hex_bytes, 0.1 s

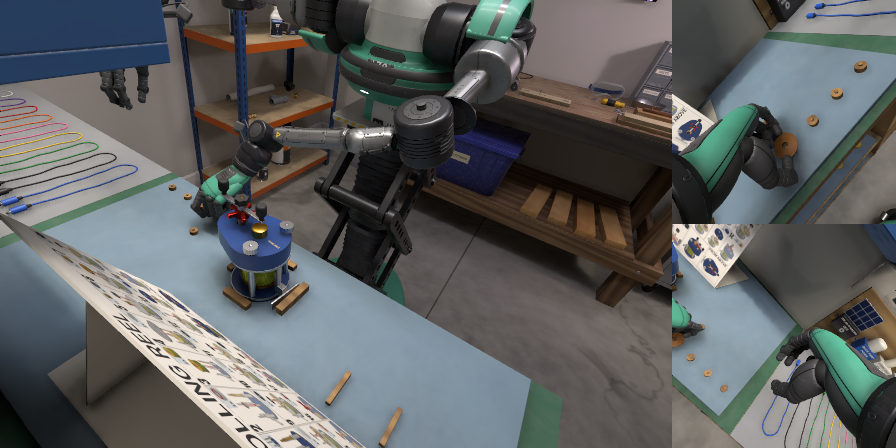R -403 284 742, -1 100 -2, -34 -2 -94, 30, tips 14 25 125, 24 69 126, 6 69 125, -10 40 66, -21 39 60. L -212 499 646, -5 100 7, 82 0 58, 20, tips 16 -22 107, 17 -71 108, 6 -43 69, -10 -41 62, -22 -40 56. Base. Camera 525, 8 60 79, 99 -12 0

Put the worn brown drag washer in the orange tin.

800800800800800800B198008008008008008008008008008008008008008008007FE8037EE800800800D28800800800800800800800800800800800800800800800800800800
